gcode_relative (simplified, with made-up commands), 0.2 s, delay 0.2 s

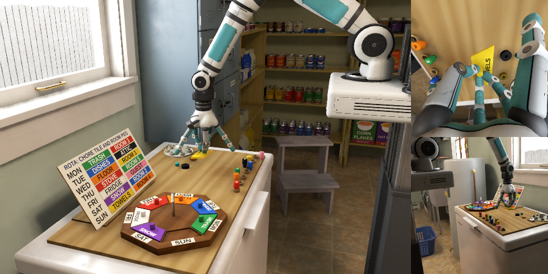R 580 57 100, 0 0 -100, 47 -88 0, 8, tips 0 -13 146, 102 -33 138, 7 10 146, -7 9 146, -101 -33 139. Base. Camera 162 1226 568, 31 -89 -32, -94 -33 -1

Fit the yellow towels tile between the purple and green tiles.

G91 G1 X-7.9 Y42.6 Z11.5 A-0.2 B0.3 C12.1 S0.0
M100 (index) -2.0 0.6 1.1
